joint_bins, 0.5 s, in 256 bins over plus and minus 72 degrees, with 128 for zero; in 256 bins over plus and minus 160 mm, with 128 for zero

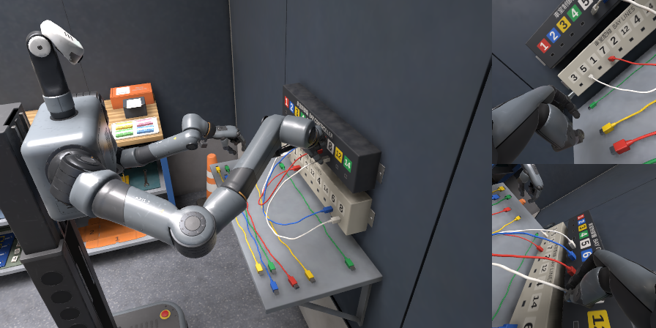R joints 57 50 -37 91 74 -55 -35, 722 -132 285, 50 0 -87, 32 93 19, 0, tips 17 32 126, 23 47 124, 6 44 68, -13 41 61. L joints -2 23 -14 122 -5 -59 26, 567 257 119, 38 8 -92, -92 0 -39, 10, tips 17 -27 123, 25 -65 125, 6 -44 75, -13 -40 67. Torso joints 705. Base. Camera 275 -961 870, 21 81 -55, 96 -28 -4

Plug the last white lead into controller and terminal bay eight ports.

124 132 128 136 127 130 132 0 128 128 128 128 128 128 128 128 128 128 128 128 127 128 128 130 127 128 128 27 128 128 128 128 128 128 128 128 128 128 128 128 129 128 128 128
